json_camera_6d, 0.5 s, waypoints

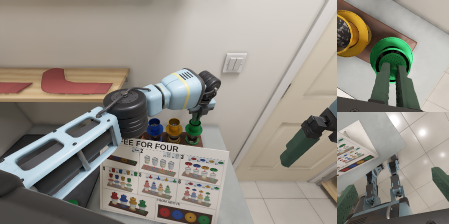R 255 92 211, 0 76 64, 92 25 -30, 110. L 132 31 654, -5 65 76, 96 -17 20, 11. Base. Head 15 40. Camera 620, 0 -77 -64
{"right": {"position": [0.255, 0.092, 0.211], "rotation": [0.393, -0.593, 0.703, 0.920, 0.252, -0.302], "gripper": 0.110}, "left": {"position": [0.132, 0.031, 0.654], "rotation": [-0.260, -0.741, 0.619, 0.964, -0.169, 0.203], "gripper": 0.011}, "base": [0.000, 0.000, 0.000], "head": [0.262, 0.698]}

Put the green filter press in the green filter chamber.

{"right": {"position": [0.255, 0.092, 0.211], "rotation": [0.393, -0.593, 0.703, 0.920, 0.252, -0.302], "gripper": 0.110}, "left": {"position": [0.131, 0.055, 0.674], "rotation": [-0.260, -0.742, 0.618, 0.964, -0.170, 0.203], "gripper": 0.000}, "base": [0.000, 0.000, 0.000], "head": [0.259, 0.698]}
